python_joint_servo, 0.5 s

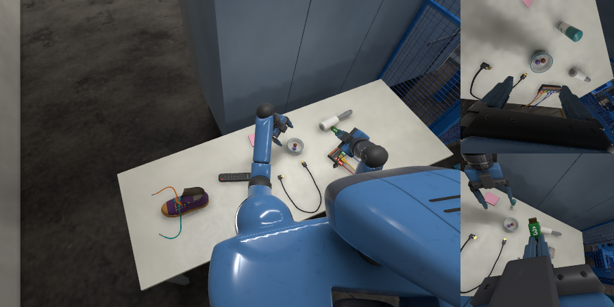R joints -15 20 144 0 -111 -46, 526 -101 359, 77 20 -61, 60 -56 58, 6. L joints -1 35 85 31 -110 -109, 630 95 179, 8 -48 -87, 81 -47 34, 94. Torso joints 712. Base. Camera -84 258 1250, 48 8 -87, 9 -100 -4
right.servo_j([-0.255, 0.352, 2.514, -0.005, -1.945, -0.811])
right.gripper.move(0.006)
left.servo_j([-0.024, 0.606, 1.482, 0.541, -1.928, -1.909])
left.gripper.move(0.094)
torso.move(0.712)
base.move(0.000, 0.000, 0.000)

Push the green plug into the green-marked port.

right.servo_j([-0.256, 0.353, 2.514, -0.007, -1.946, -0.812])
right.gripper.move(0.000)
left.servo_j([-0.023, 0.605, 1.483, 0.542, -1.929, -1.909])
base.move(0.013, -0.015, -0.052)
